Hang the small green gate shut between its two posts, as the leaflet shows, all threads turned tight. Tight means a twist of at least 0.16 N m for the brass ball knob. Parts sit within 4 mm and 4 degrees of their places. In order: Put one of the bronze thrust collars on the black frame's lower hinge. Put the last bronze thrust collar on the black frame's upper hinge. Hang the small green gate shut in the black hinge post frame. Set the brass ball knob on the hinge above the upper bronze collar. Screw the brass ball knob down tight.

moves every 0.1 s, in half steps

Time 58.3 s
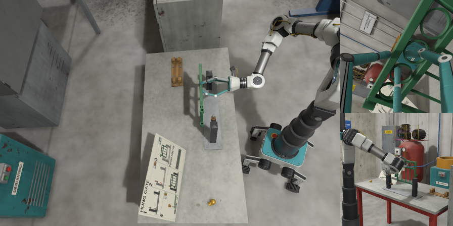C564 R505803435400500501500600496030t500482698i519515699m482513698e620787511

R575492483
R562494491
R551494494
R534492497t500509498i477481490
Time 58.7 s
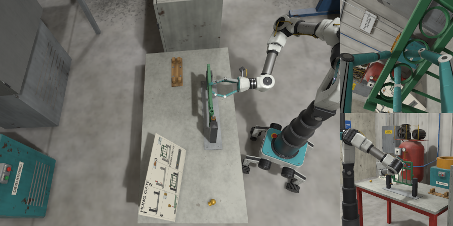C564 R517803434400501501501600496030t500482698i519515699m483514698e625789513

R518492495
hold
Rt500510497m522480489
hold
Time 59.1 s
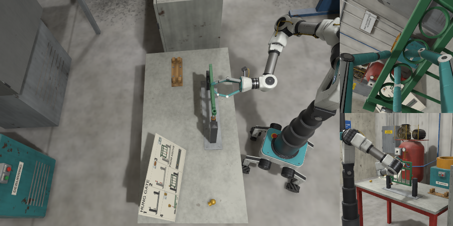C564 R519803433400501501501600496030t500482698i519514699m483513698e626789513

Rm521480490
hold
hold
R501496499
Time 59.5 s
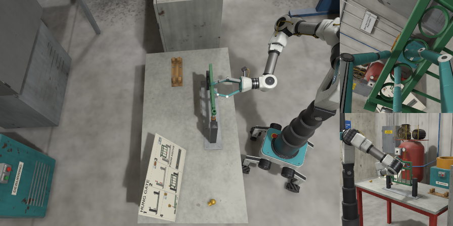C564 R519803433400501501500600496030t500482698i519514699m483513698e626789513

hold
hold
hold
hold
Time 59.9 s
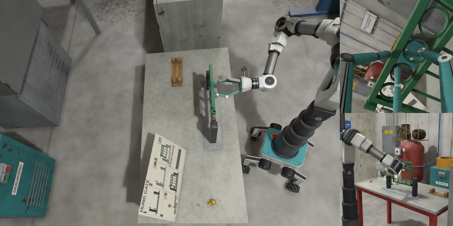C564 R518803434400500501500600496030t500482698i519514699m483513698e626789513

R501498499499498501500
R501502501496496501500
R501504501
R503506500
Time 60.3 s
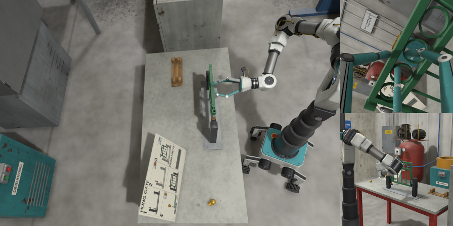C564 R518804434400500499500600495030t500482698i519514699m483513698e627789514

R503506497
R501510496t500510498i476482490m520479490
R501512496
R503512494
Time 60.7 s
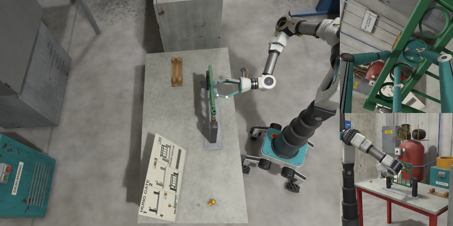C564 R518807434400500499500600494030t500481699i519514699m483513698e627790514

R504510496
R504508496m521479489
R503504497m520480490
R501498496500500500500
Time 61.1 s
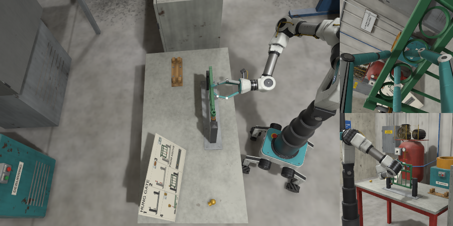C564 R518810434400500499500600495030t500481699i519514699m483513698e628791513

Re496492504
hold
hold
R503494497
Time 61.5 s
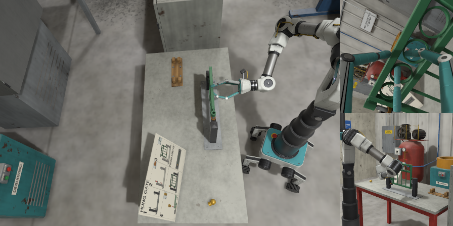C564 R518810434400500499500600495030t500481699i519514699m483513698e627791513

hold
R501496496
R501498493
R501502493
R503506494
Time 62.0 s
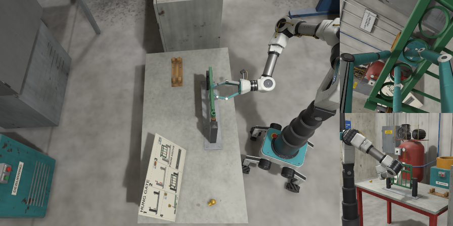C564 R518810434400500499500600495030t500481699i519514699m483513698e627791513

R503510497
R503514497m520479489
R501516496
R501518496
